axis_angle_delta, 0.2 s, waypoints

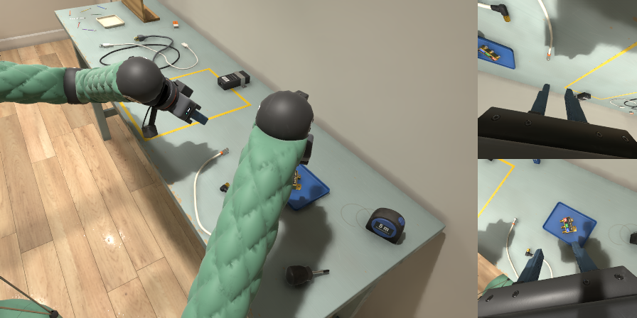R 897 -121 146, 28 39 -88, 82 -58 0, 56. L 787 101 136, 61 26 -75, -40 92 0, 30. Camera 602 -549 631, 31 66 -69, 92 -39 4

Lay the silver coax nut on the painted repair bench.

done
